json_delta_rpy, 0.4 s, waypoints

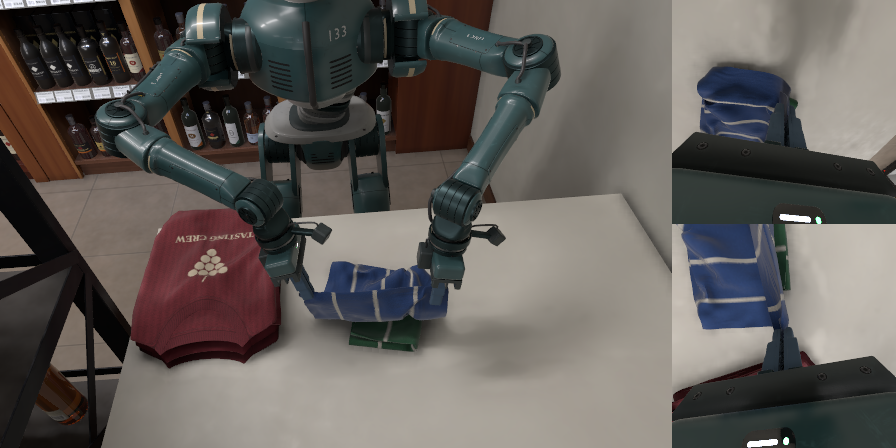R 551 -28 922, 19 27 -94, 98 -8 18, 3. L 574 206 911, 17 -11 -98, 98 -8 18, 3. Base. Camera 1088 51 1678, -68 -2 -73, 4 100 -6

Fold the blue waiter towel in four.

{"right": {"position": {"x": -37.3, "y": 2.9, "z": -19.4}, "rotation": {"roll": -3.1, "pitch": 4.2, "yaw": -0.7}, "grip": 0.00}, "left": {"position": {"x": -37.4, "y": 4.2, "z": -18.9}, "rotation": {"roll": 0.3, "pitch": 3.7, "yaw": 0.0}, "grip": 0.01}, "base": {"forward": -0.1, "left": 0.0, "turn_left": 0.0}}
